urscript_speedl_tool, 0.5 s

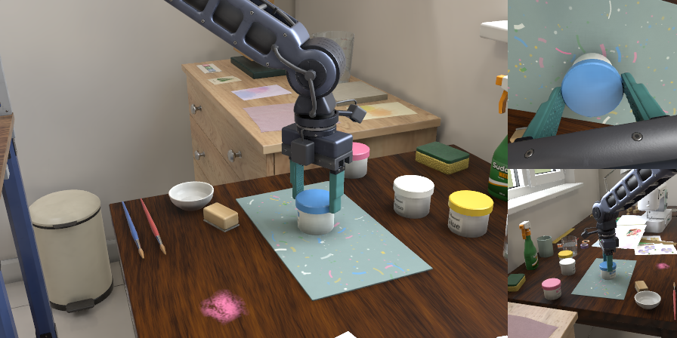R 90 428 839, 1 100 0, 71 -1 -70, 68. Camera 486, -1 40 91, 100 3 0

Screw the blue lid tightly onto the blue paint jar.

speedl(in_tool([0.000, 0.000, -0.003, 0.00, 0.00, 0.00]), a=5)
rq_move(60)
